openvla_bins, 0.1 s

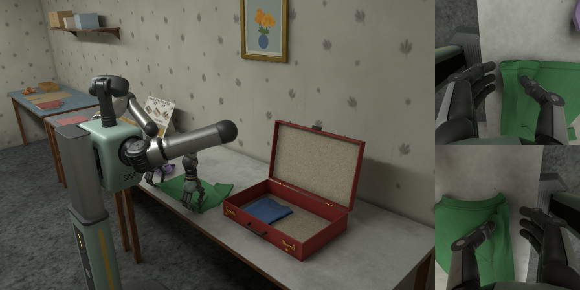R -115 297 1767, 6 93 36, -76 28 -59, 43, tips 0 -31 145, 23 29 147, 0 29 146, -23 30 147. L -344 210 2024, 7 93 36, 76 -28 59, 43, tips 0 31 145, 23 -29 147, 0 -29 146, -23 -29 146. Base. Camera 949, -6 -93 -36

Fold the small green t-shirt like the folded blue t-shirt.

128 119 126 128 128 128 87 128 128 128 128 128 128 128 128 128 128 128 128 128 119 126 128 128 128 85 128 128 128 128 128 128 128 128 128 128 128 128 128 128 128
